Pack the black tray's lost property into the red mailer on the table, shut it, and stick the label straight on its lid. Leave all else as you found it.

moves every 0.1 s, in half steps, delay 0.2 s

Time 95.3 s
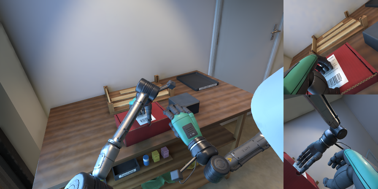C529 R519593366475537590471409529035t515522625i521572626m504572625r488573622l473574609e617591347 L496605390503600506540504408052t515487624i521422625m504419624r487422622l473420609e463588295

L494474497t499509501i500490500m500488502r500490500l500490500
L487440492t500510500m500487501
L471428475m500496499
L452440456m500503499
L441450450e454484467
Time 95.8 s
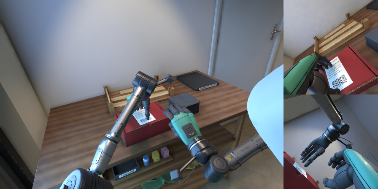C529 R518594367475537590471409529035t515522625i521572626m504572625r488573622l473574609e617591347 L494599390504600505540504408065t515491625i521414625m504409626r487413622l472411609e463585296

L444456453m500503500
L466472471
L489492490
hold
hold
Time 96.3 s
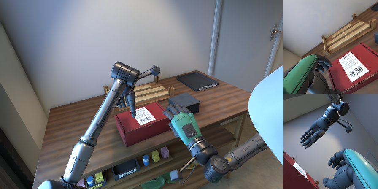C529 R518594367475537590471409529035t515522625i521572626m504572625r488573622l473574609e617591347 L481586379504600506540504408066t515494624i521413625m504412626r487412622l472410609e453582289

hold
hold
hold
hold
hold
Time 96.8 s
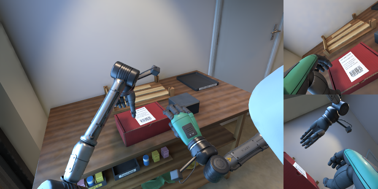C529 R518594367475537590471409529035t515522625i521572626m504572625r488573622l473574609e617591347 L481586379504600505540503408066t515494624i521413625m504412626r487412622l472410609e453582289

hold
hold
hold
hold
hold
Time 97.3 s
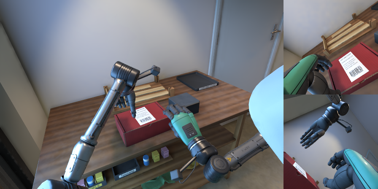C529 R518594367475537590471409529035t515522625i521572626m504572625r488573622l473574609e617591347 L481586379504600505540503408066t515494624i521413625m504412626r487412622l472410609e453582289

done
